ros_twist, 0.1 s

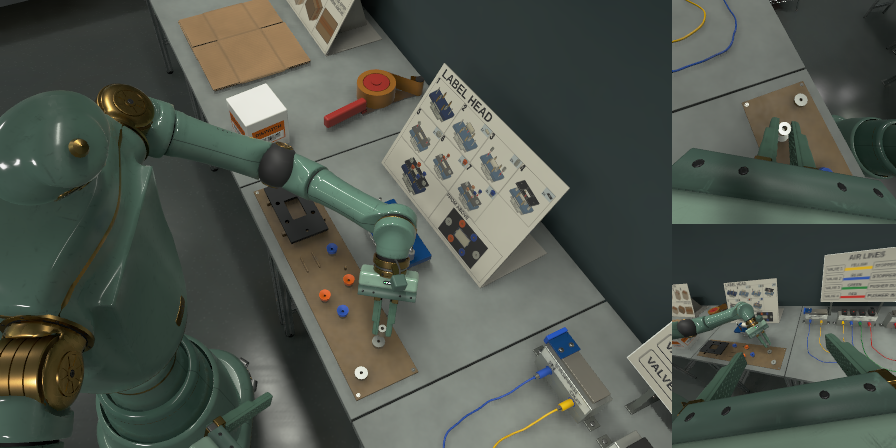R 416 -321 1262, 64 65 -41, 73 -68 5, 110. L 549 -13 931, -8 -61 -79, -99 14 -1, 15. Base. Camera 473 -530 2000, -2 58 -81, 100 3 0

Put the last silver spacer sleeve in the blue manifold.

right_twist: {linear: {x: 0.000, y: 0.000, z: 0.000}, angular: {x: 0.00, y: 0.00, z: 0.00}}
right_gripper: {position: 0.110}
left_twist: {linear: {x: -0.021, y: 0.226, z: 0.071}, angular: {x: -0.04, y: -0.01, z: 0.70}}
left_gripper: {position: 0.000}
cmd_vel: {linear: {x: 0.000, y: 0.000}, angular: {z: 0.00}}
